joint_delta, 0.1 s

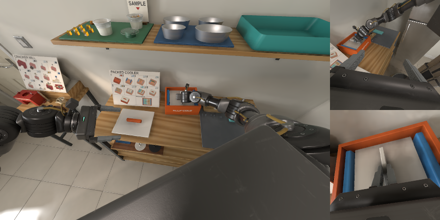R joints 38 42 -56 77 -18 -53 -88, 666 -430 102, 64 -30 -71, -42 -91 0, 11. L joints 51 37 -39 126 -67 13 -117, 401 50 403, -14 -89 -43, -97 21 -13, 110. Torso joints 930. Base. Camera 119 -31 778, 56 -25 -79, -41 -91 0

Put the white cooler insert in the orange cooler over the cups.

R500497495492509505497517 B500500500
